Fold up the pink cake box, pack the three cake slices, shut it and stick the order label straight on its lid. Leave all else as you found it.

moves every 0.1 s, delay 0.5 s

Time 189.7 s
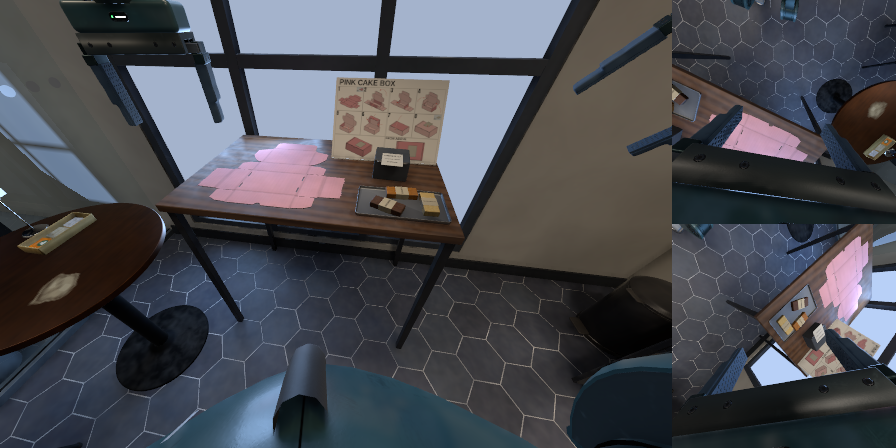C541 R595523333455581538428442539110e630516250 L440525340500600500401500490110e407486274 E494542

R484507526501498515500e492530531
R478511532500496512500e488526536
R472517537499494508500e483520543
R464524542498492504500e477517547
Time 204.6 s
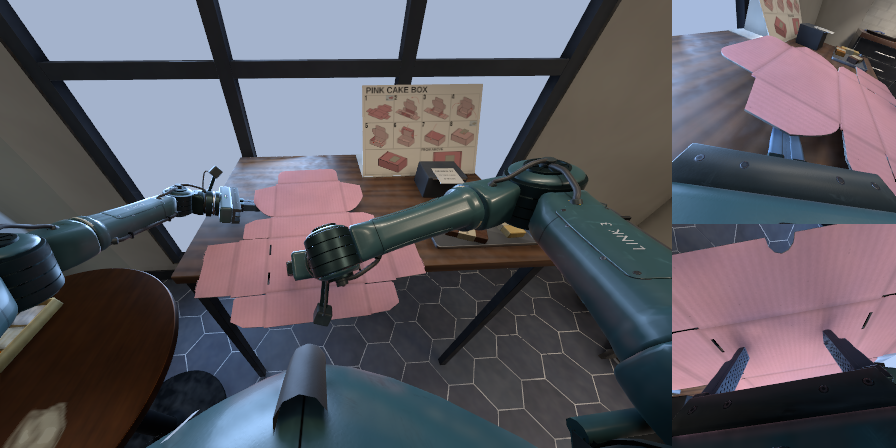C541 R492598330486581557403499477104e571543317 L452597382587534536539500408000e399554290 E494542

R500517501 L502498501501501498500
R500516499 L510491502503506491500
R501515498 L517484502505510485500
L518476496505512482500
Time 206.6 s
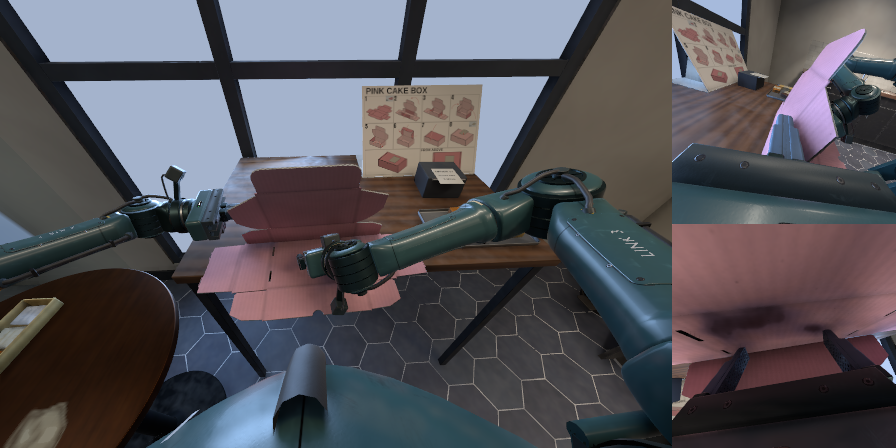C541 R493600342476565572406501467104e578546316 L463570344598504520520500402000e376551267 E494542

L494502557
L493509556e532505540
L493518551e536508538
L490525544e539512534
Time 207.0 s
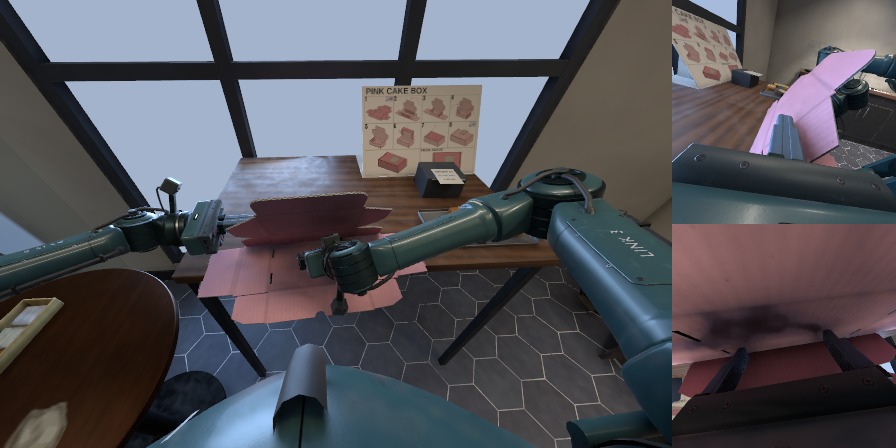C541 R493600342476565572406501467104e578546316 L464571337598503519519500402000e374551263 E494542

L483533532499499502500
L476536519499497504500
L466529499498494509500
L460522481496492515500
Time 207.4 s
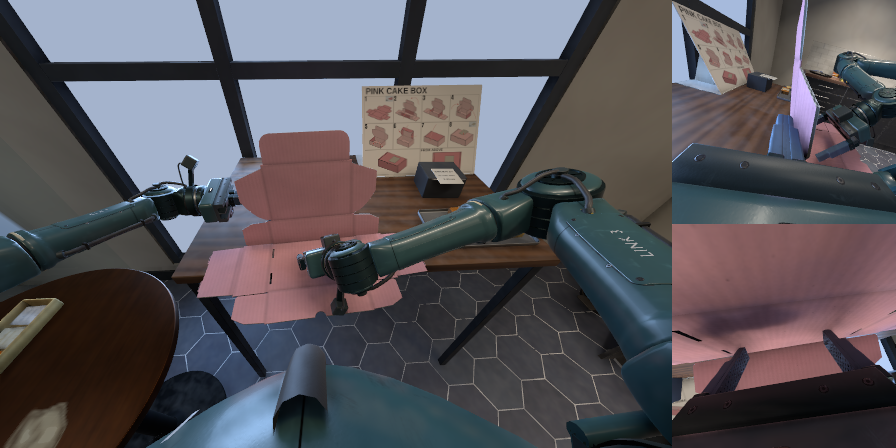C541 R493600342476565572406501467104e577546316 L460572362598503518518500402000e385553279 E494542

L463524471495494518500
L474528471495497518500
L487520482496499512500
L495509493498500505500
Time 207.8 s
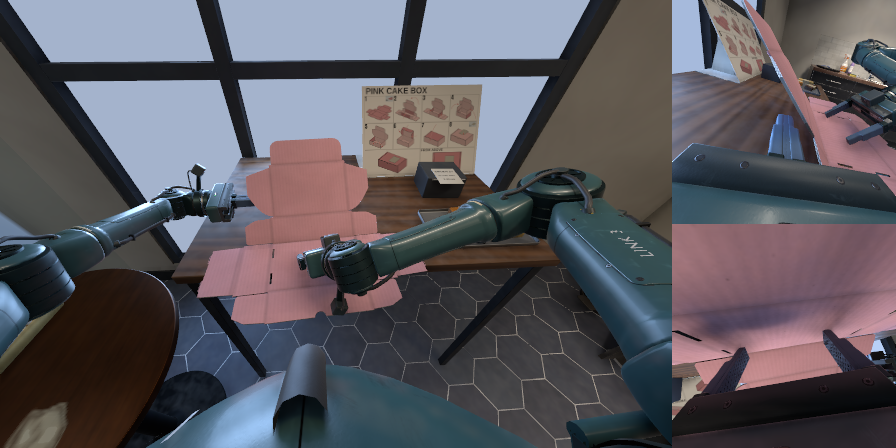C541 R493600341476565572406501467104e577546316 L452586372597508521521500402000e399559290 E494542

hold
hold
hold
hold
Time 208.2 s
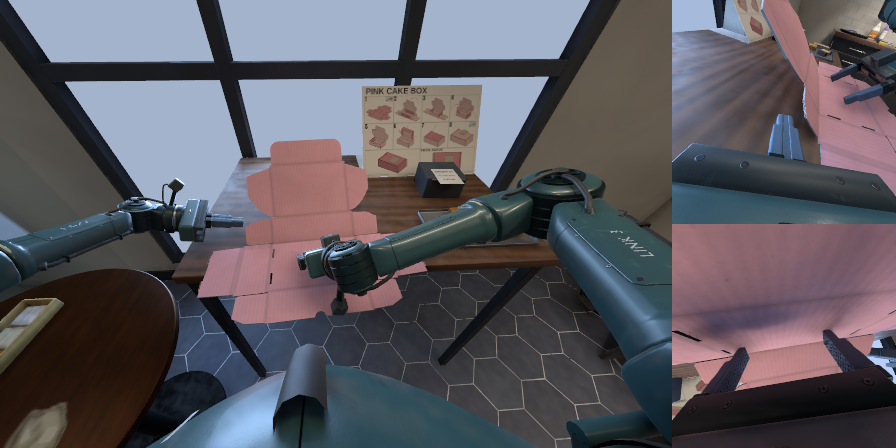C541 R493600342476565572406501467104e577546316 L438596361590533527529500404000e383553276 E494542

hold
L501502502
hold
L500501502
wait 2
R502516499487501497500 L513505501500498501500
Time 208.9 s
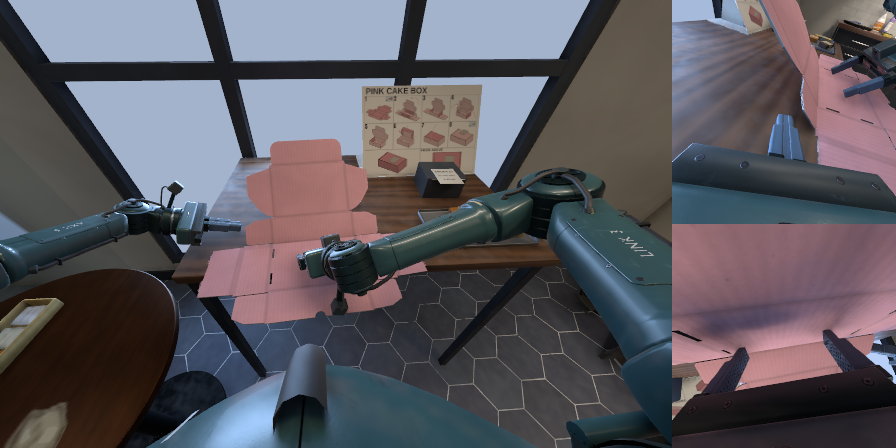C541 R493600342476565572406501467104e578546316 L438597360590535527529500404000e381552275 E494542

R502516499479501494500 L525507499499497502500e499496500
R501517499476500494500 L524501494
R501517499476500494500 L517492490
R501517499476501494500 L511488484
R501516499477501494500 L511486480
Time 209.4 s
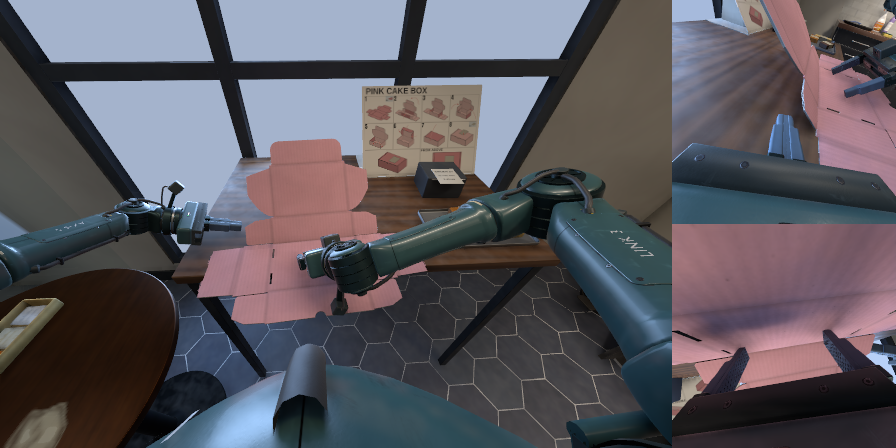C541 R493600342476566571406502467104e577546316 L438597360589536527529500404000e382552275 E494542

R501516499481501495500 L515487481
R501515499485501497500 L521490484
R501515499491501499500 L526495490
L529501496
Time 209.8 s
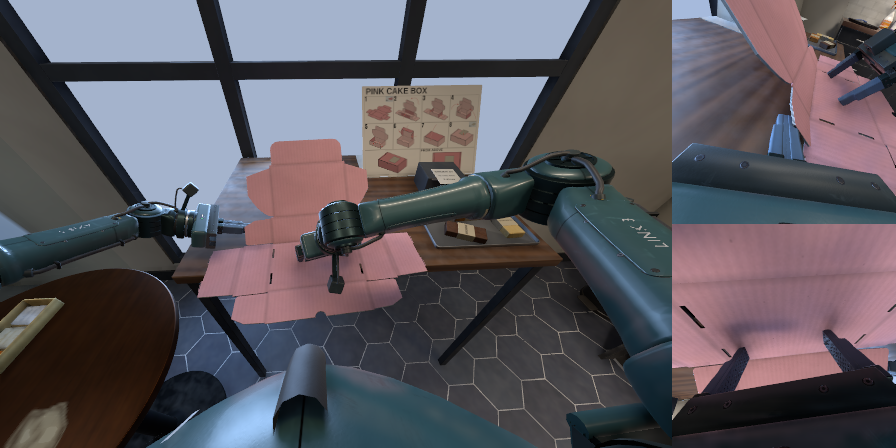C541 R493601342485586548406501467104e576540317 L448596356588537529531500405000e380550274 E494542

L529508501
L526513505
L521515509e513507517
L515514512e512505515
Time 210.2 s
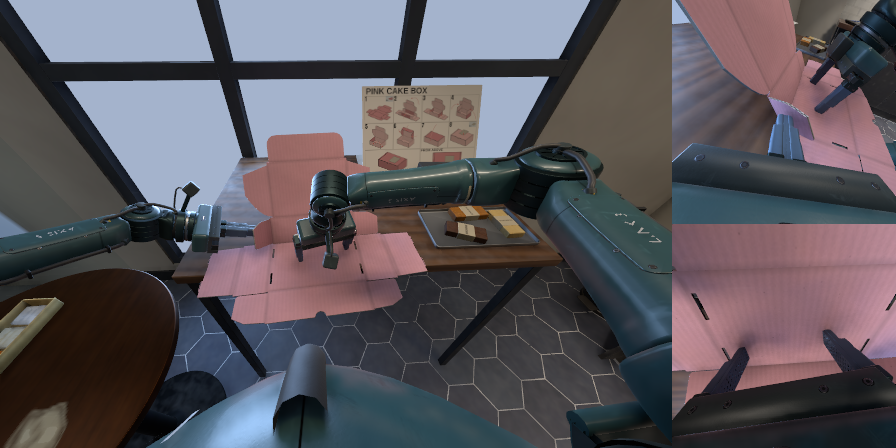C541 R493601342492596527406501467104e571538318 L455590348588537529532500405000e376546268 E494542

L506506509
L497494506
L488478507
L479468508
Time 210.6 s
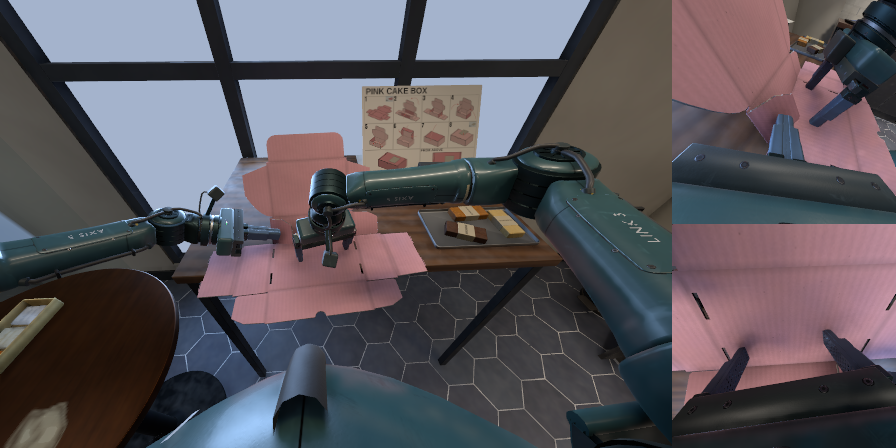C541 R493601342492596527406502467104e571539318 L467593349588537529531500405000e379548273 E494542

L472471502
L468479493500499499500
L471491475501497498500
L476503459501497497500
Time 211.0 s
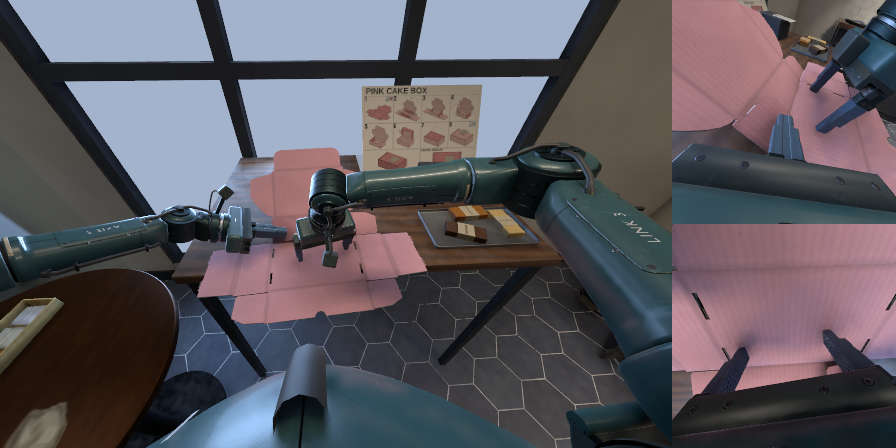C541 R493601342492596527406502467104e571538318 L468593352588537529531500405000e382548277 E494542

L478508451501496497500
L480509450501496497500
L484512450502496495500
L488515450502496493500
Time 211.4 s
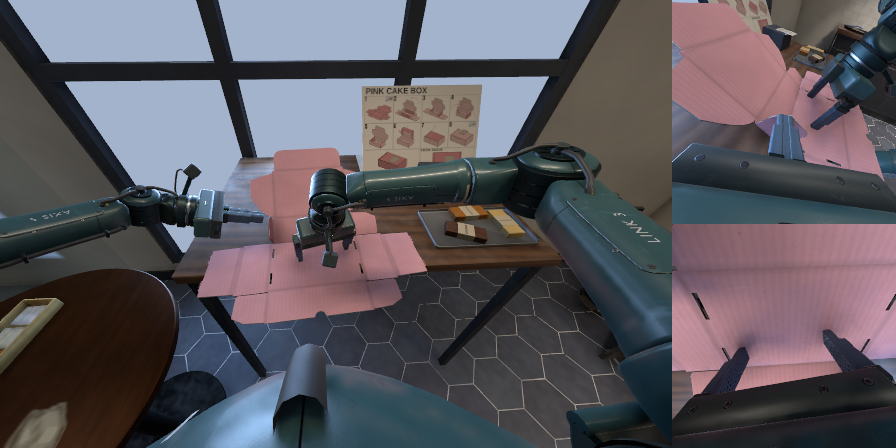C541 R493601342492596527406501467104e571539318 L456581350588536530533500405000e377542270 E494542

L492519449503496492500
L497522451504496491500
L501528460504496492500
L506534469503497494500
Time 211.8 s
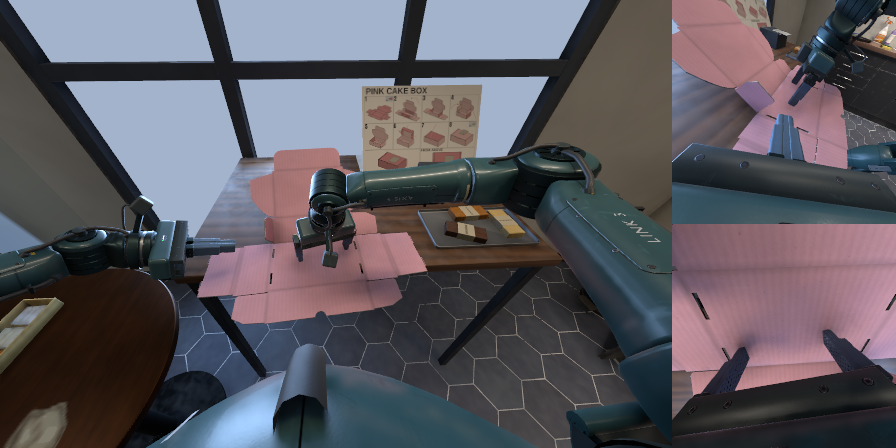C541 R493601342492596527406501467104e571539318 L446584328587532537539501408000e367543247 E494542

L515538483
L525537497e503523530
L538524505500500500500e505524534
L548507509e507524529
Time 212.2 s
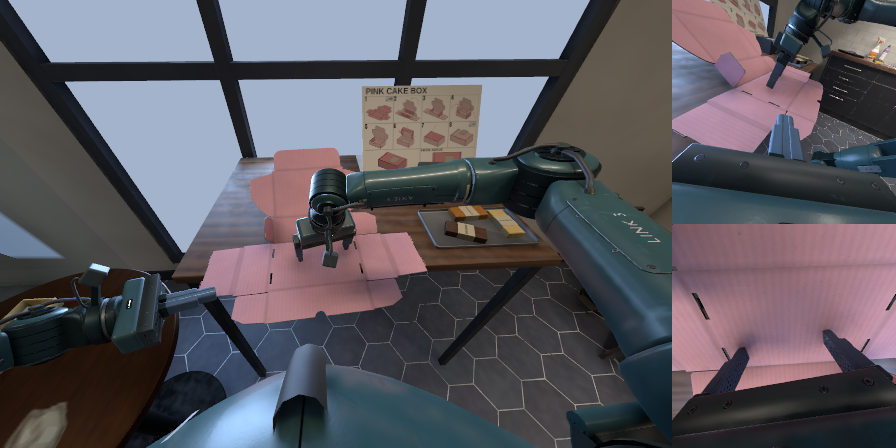C541 R493601342492596527406501467104e571539318 L444591308588520544544500410000e365542227 E494542

L545496508e507523517
L535488506e505520503
L518479504e501508493
L506473503e497495490
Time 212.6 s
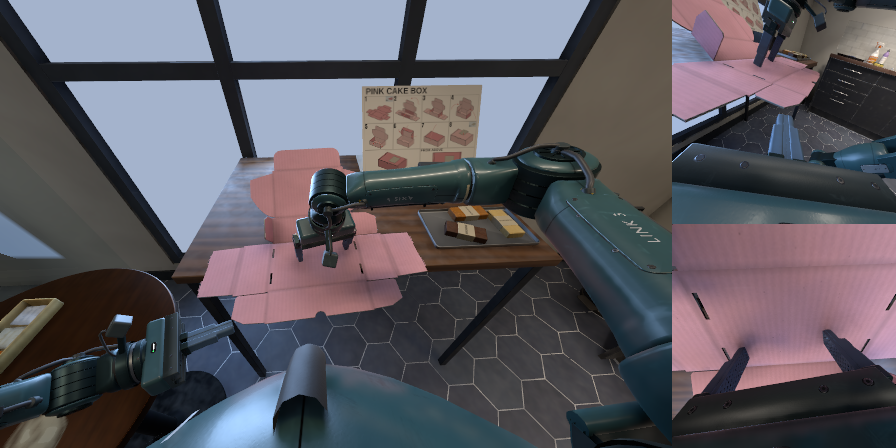C541 R493601342492596527406502467104e571538318 L452608300587514547547500412000e366548232 E494542

L500471508e497491493
L499471513e498492497
L498475519
L497480524
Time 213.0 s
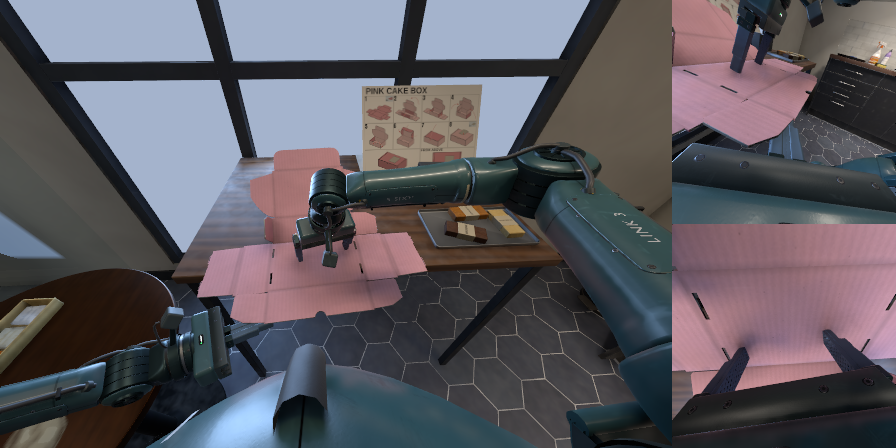C541 R493601342492596527406502467104e571538318 L469606302587514547547500412000e368558240 E494542

R501515498 L496486529
L496492530
L497497523
L498501512
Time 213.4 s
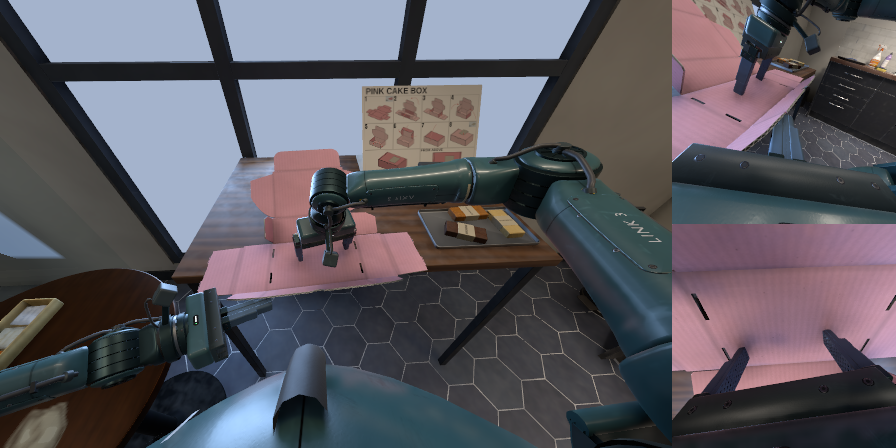C541 R493601342492596526406501467104e571538318 L470595305587515547547499412000e368556237 E494542

L500504493
R501514497497499501500 L501507477
L501518468
L498525469499500501500
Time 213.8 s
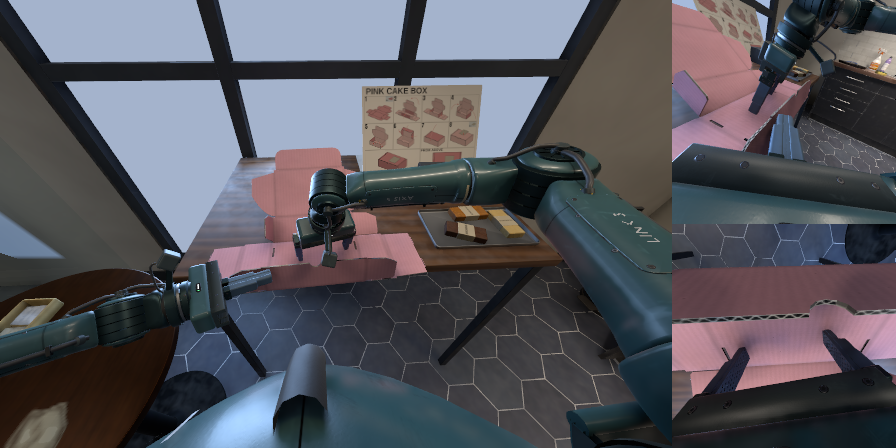C541 R493601342492596527405501468103e571539318 L468588316588514546547500412000e368553244 E494542

L485523478497504506500
L473517490496508510500
L472513497495508511500
L478508499495507509500
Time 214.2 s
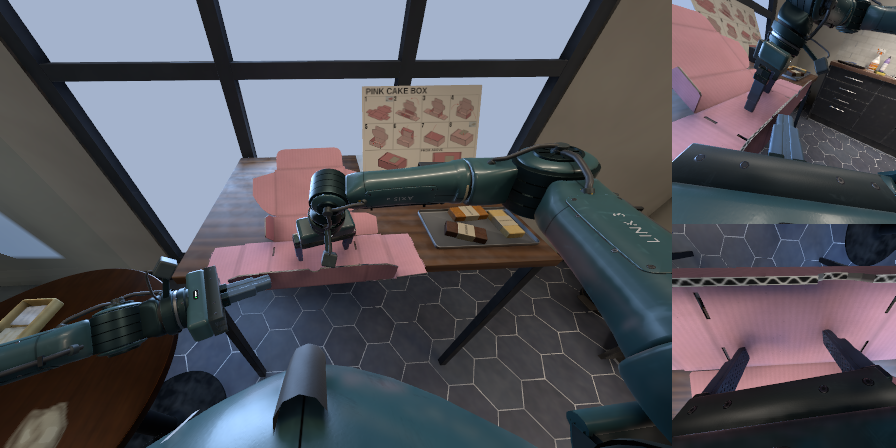C541 R493602342492596527405501468103e571539318 L469589313588513546547500412000e368554241 E494542

L488504501
hold
hold
L500501501
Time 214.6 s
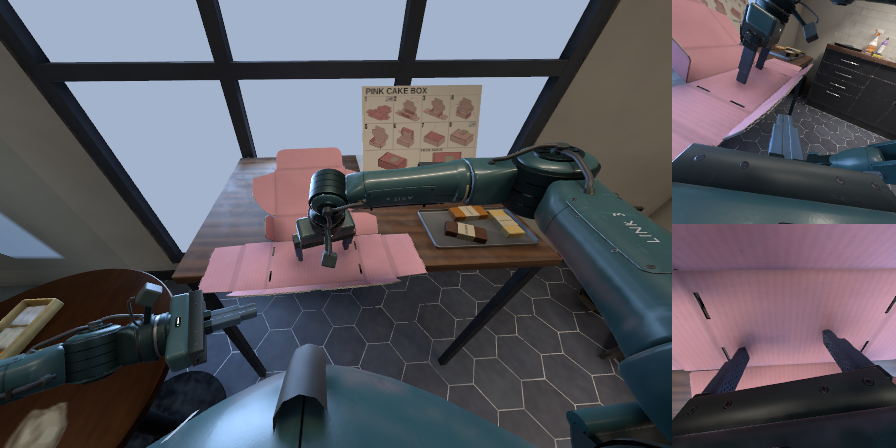C541 R493602342492596527405502468103e571539318 L461598302589524539540501409000e366550235 E494542

hold
L499500502499501501500
L495495509498505504500
L492490517498508506500
L494487522498506505500
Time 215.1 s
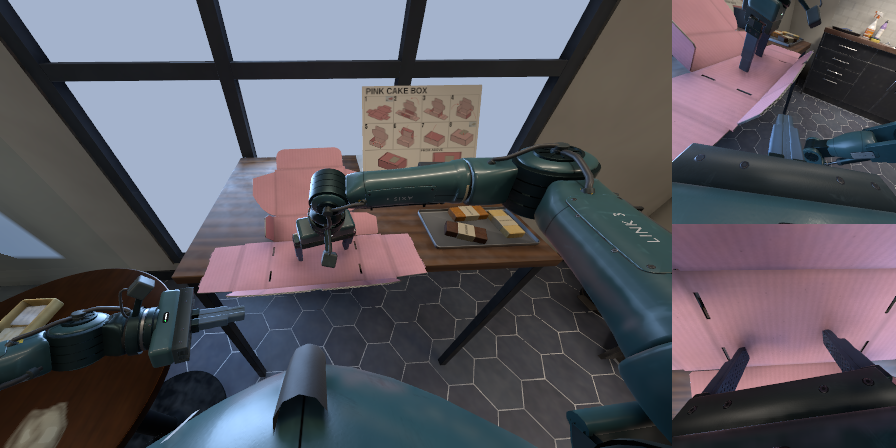C541 R493601342492596527405502468103e571539318 L457600302589530535536500407000e365546233 E494542

L500484524
L508485525
L515488524
L521494520
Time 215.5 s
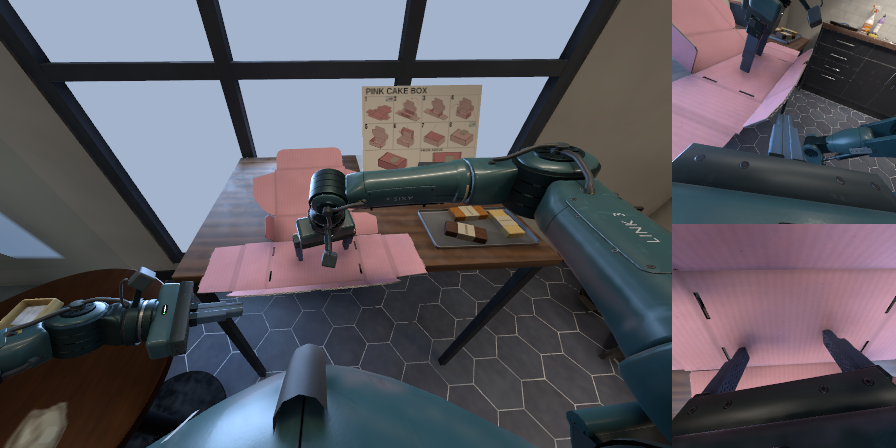C541 R493602342492596527405502468103e571539318 L455598305589534530531500405000e365545234 E494542

L524499516
L526506510
L527511505
L523514498e507503518
